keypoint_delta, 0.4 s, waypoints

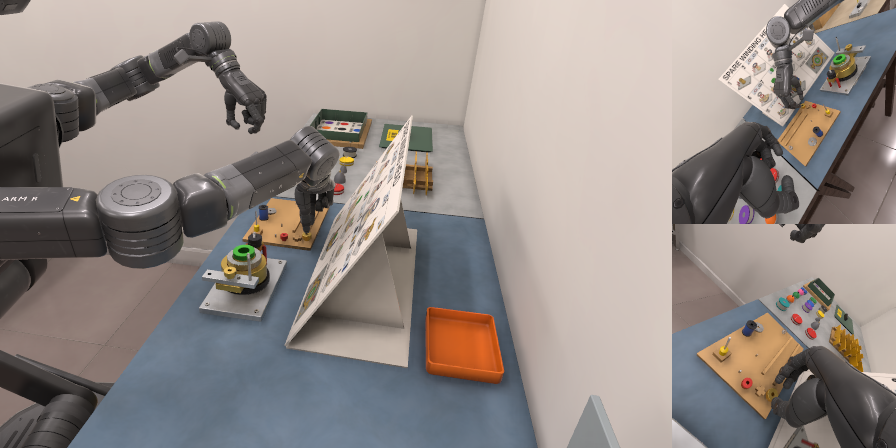R -45 483 844, 0 100 0, 0 0 100, 19, tips 15 30 124, 24 64 126, 6 64 125, -10 40 66, -22 39 60. L -201 360 1045, 1 100 0, -82 0 58, 18, tips 16 -23 107, 17 -70 108, 6 -44 74, -10 -40 66, -22 -39 59. Base. Camera 533, 2 50 87, 100 -3 0

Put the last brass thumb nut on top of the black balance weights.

R499526501499500495499500504t500500500i500500499m500500500r500500500l501500500 L500500500496500503504500498t500500500i500500500m500500500r500500500l500500500
